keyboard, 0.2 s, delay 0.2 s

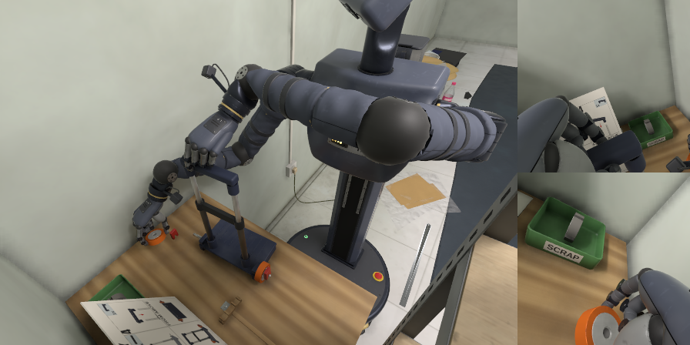R -376 732 512, 4 99 -10, -79 -3 -62, 34, tips 15 12 124, 15 80 126, 7 43 65, -10 40 58, -21 40 52. L -170 413 488, -37 93 3, 54 19 82, 9, tips 17 -32 123, 15 -66 125, 6 -45 63, -10 -43 56, -22 -42 51. Base. Camera 1545, -4 68 73, 100 6 0

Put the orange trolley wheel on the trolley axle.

R> d27 r3 w14 k6 e2 l4 x14 thumb -1 0 1 middle 0 1 -2 ring -1 1 -1 L> x9
